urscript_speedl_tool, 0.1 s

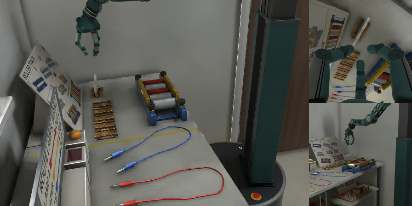R -295 402 1282, 0 100 0, 99 0 14, 33, tips 0 -25 153, 21 12 152, -21 12 152. Base. Camera 603, -2 46 89, 100 5 0

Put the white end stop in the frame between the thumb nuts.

speedl(in_tool([-0.001, 0.002, 0.110, 0.00, 0.00, 0.00]), a=5)
rq_move(198)
set_thumb([0.000, 0.000, 0.000])
set_index([0.000, 0.000, 0.000])
set_middle([0.000, 0.000, 0.000])
set_base([0.000, 0.000, 0.00])
